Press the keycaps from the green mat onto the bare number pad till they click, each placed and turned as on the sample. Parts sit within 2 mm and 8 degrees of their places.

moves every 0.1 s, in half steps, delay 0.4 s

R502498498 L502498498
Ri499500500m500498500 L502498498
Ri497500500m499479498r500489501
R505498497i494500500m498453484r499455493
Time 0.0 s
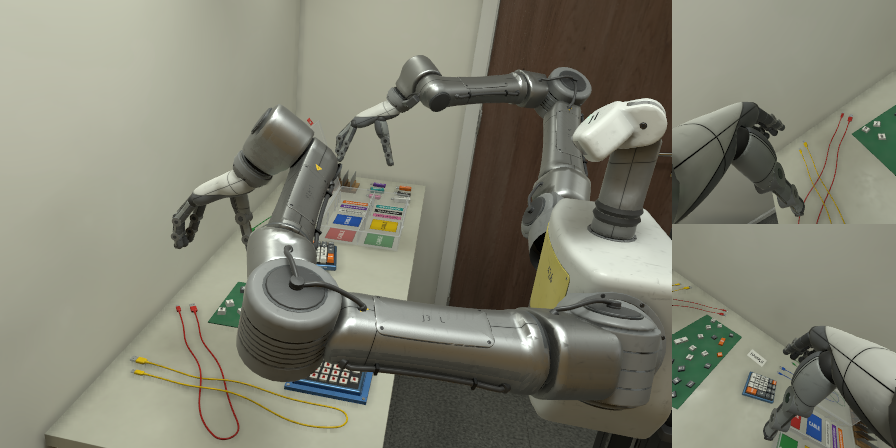C523 R525593575500600500402500522104t509490633i525612635m507613635r489613631e638548580 L457604467500600500598500478104t509510633i525388635m506387635r489387631e494581376

Ri493500499m500442458r499437468
Rm501458454r500447443
Rm502482467r501475449
Rr501495476
Rm500499493r501499493
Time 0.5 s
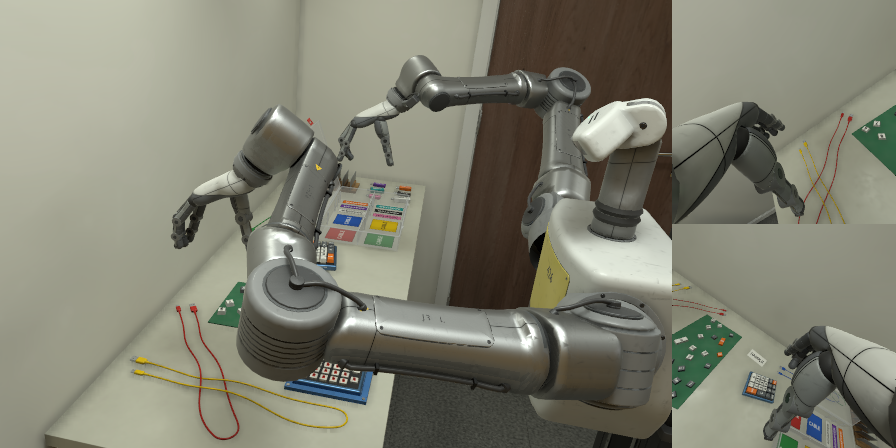C523 R524593576500600500402500522094t509490633i522612635m505589632r488596632e638549580 L457604467500600500598500478104t509510633i525388635m506387635r489387631e494581377

Rm500500495r501500497
hold
hold
hold
hold
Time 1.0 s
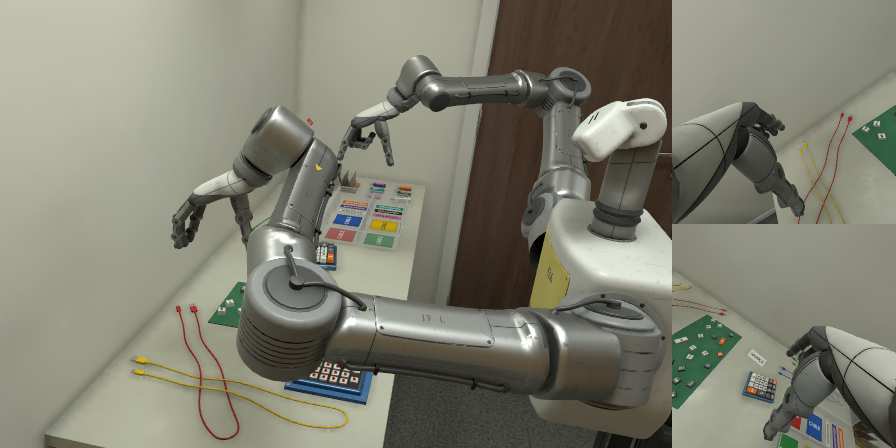C523 R524593575500600500402500522073t509490633i517612634m506547583r489543574e638548580 L457604467500600500598500478104t509510633i525388635m506387635r489387631e494581377

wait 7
R488498486t500504501i499493502e475522519
R475498476t501507501i499489502e463516517
R480500481t502510500i500487501e473506508
Rt502510500i500489500e490496501
Rt501510500i500490497
Rt502510497i500490493
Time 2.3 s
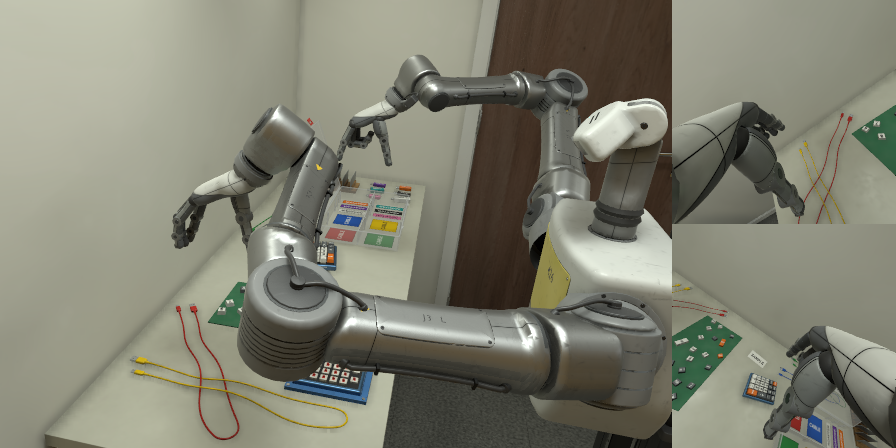C523 R522593574500600500402500522070t509492634i516609635m507547580r490543571e637550581 L457603467500600500598500478104t509510633i525388635m506387635r489387631e494581377

Rt502510494i500490491
Rt502510491i500491491
R505496497t503510491i501491495
Rt502510494i500497497
Rt501508497i500497499
